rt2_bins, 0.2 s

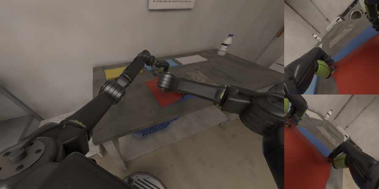R 596 11 906, 29 -20 -94, 79 -50 35, 0, tips 15 40 125, 22 52 126, 7 52 126, -12 47 122, -28 49 109. L 737 149 907, 29 -19 -94, -61 72 -33, 0, tips 18 -33 123, 22 -47 125, 4 -48 126, -12 -47 122, -27 -86 110. Camera 100 36 1293, 66 31 -69, 42 -91 0

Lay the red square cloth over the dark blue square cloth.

0 127 129 120 128 128 128 255 128 128 128 128 128 128 128 128 128 128 128 128 128 128 128 127 128 120 128 128 128 255 128 128 128 128 128 128 128 128 128 128 128 128 128 128 128
